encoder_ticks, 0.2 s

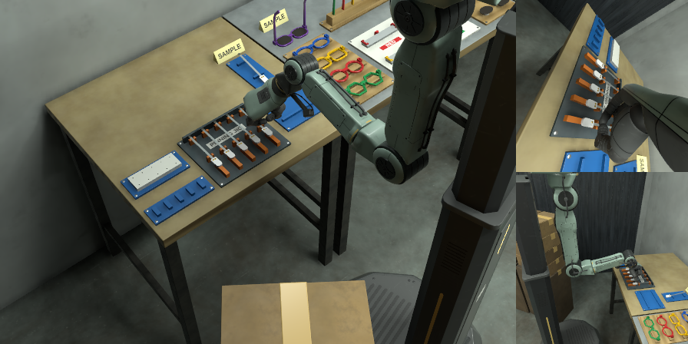R joints 14 -4 109 15 -73 -72, 530 -76 53, 20 -40 -89, 67 72 -18, 0, tips 22 48 128, 25 63 131, 8 53 78, -13 50 69. Torso joints 741. Base. Camera -288 944 1324, 43 -50 -75, -80 -60 -5
2205,1998,3287,2215,1221,1232,0,22,48,128,25,63,131,8,53,78,-13,50,69,741,0,0,2048

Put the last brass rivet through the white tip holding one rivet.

2161,2034,3268,2135,1151,1243,0,22,51,126,26,59,129,8,53,78,-13,50,69,741,0,0,2048
